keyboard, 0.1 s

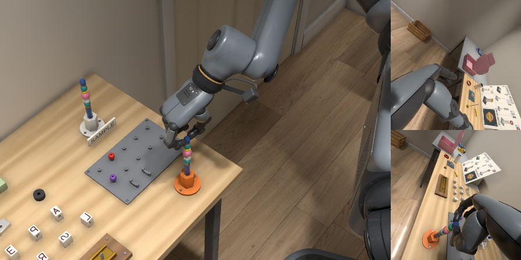R -21 945 745, 0 100 0, -88 0 -47, 0, tips 16 33 107, 25 57 109, 6 44 65, -13 42 57. L 48 756 215, -85 27 46, 34 -39 86, 96, tips 17 13 122, 29 -106 123, 6 -107 125, -18 -107 121. Base. Camera 1099, 0 77 63, 100 0 0

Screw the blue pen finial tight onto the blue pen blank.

R> d1 e11 x1
